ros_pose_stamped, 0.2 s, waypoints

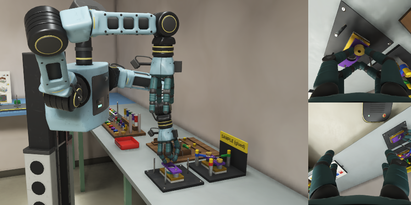R 390 -272 381, 0 0 -100, 0 100 0, 112, tips 19 -66 131, 19 66 131, -19 66 131, -19 -66 131. L 381 78 75, 18 -9 -98, 42 91 0, 18, tips 19 16 130, 19 -18 130, -19 -5 126, -19 5 126. Base. Camera 509 -1156 566, -16 97 -20, 99 16 1
right_pose: {position: {x: 0.3898, y: -0.2717, z: 0.3806}, orientation: {x: 0.000, y: -1.000, z: -0.001, w: 0.001}}
right_gripper: {position: 0.1117}
right_thumb: {thumb_x: 0.0186, thumb_y: -0.0659, thumb_z: 0.1312}
right_index: {index_x: 0.0186, index_y: 0.0657, index_z: 0.1312}
right_middle: {middle_x: -0.0186, middle_y: 0.0657, middle_z: 0.1312}
right_ring: {ring_x: -0.0186, ring_y: -0.0657, ring_z: 0.1312}
left_pose: {position: {x: 0.3807, y: 0.0780, z: 0.0748}, orientation: {x: 0.216, y: 0.971, z: -0.023, w: 0.099}}
left_gripper: {position: 0.0180}
left_thumb: {thumb_x: 0.0190, thumb_y: 0.0164, thumb_z: 0.1298}
left_index: {index_x: 0.0186, index_y: -0.0178, index_z: 0.1304}
left_middle: {middle_x: -0.0186, middle_y: -0.0046, middle_z: 0.1258}
left_ring: {ring_x: -0.0186, ring_y: 0.0047, ring_z: 0.1258}
base: {forward: 0.0000, left: 0.0000, turn_left: 0.000}

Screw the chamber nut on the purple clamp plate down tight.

right_pose: {position: {x: 0.3895, y: -0.2715, z: 0.3809}, orientation: {x: 0.000, y: -1.000, z: 0.000, w: 0.001}}
left_pose: {position: {x: 0.3728, y: 0.0702, z: 0.0754}, orientation: {x: 0.507, y: 0.856, z: -0.054, w: 0.091}}
left_gripper: {position: 0.0030}
left_thumb: {thumb_x: 0.0189, thumb_y: -0.0162, thumb_z: 0.1101}
left_index: {index_x: 0.0186, index_y: 0.0291, index_z: 0.0944}
left_middle: {middle_x: -0.0186, middle_y: 0.0278, middle_z: 0.0984}
left_ring: {ring_x: -0.0186, ring_y: -0.0277, ring_z: 0.0984}
base: {forward: -0.0003, left: 0.0001, turn_left: 0.000}
